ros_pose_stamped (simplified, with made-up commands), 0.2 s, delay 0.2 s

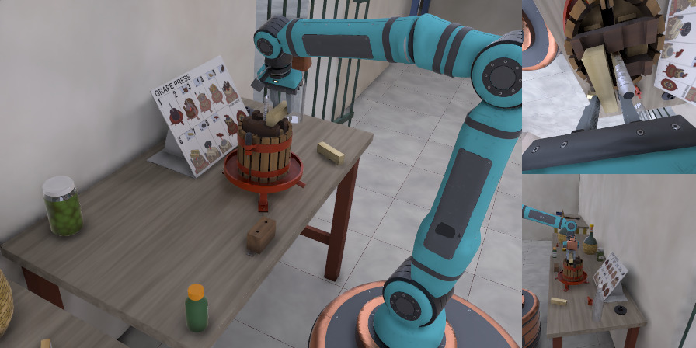R 575 -3 243, 10 -30 -95, 94 33 -1, 34. Camera -298 899 837, 61 -58 -55, -67 -74 4
pose: {position: {x: 0.5750, y: -0.0026, z: 0.2433}, orientation: {x: 0.571, y: 0.806, z: -0.095, w: 0.127}}
gripper: {position: 0.0339}

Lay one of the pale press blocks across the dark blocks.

pose: {position: {x: 0.5748, y: -0.0036, z: 0.2427}, orientation: {x: 0.579, y: 0.815, z: -0.013, w: 0.011}}
